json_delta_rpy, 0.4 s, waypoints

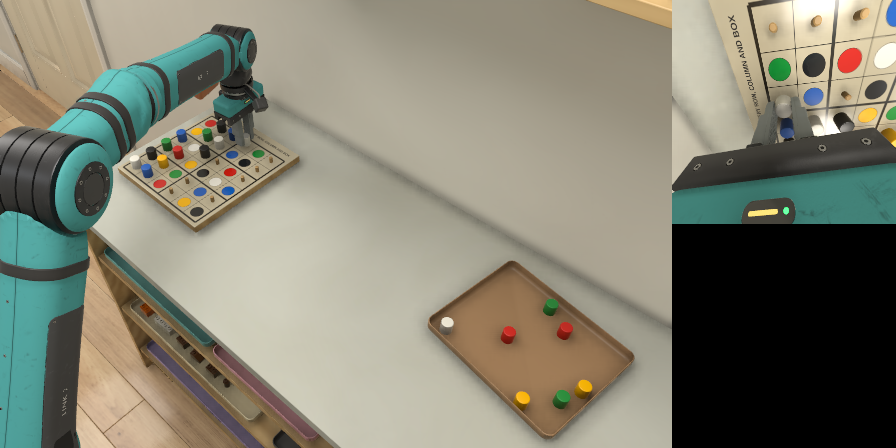R 656 646 47, 0 0 -100, -89 -46 0, 20. Camera 364 -394 886, 31 61 -73, 89 -45 0

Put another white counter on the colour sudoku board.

{"arm": {"position": {"x": -0.1, "y": -0.9, "z": -7.0}, "rotation": {"roll": -0.1, "pitch": 0.0, "yaw": 0.0}, "grip": 0.11}}
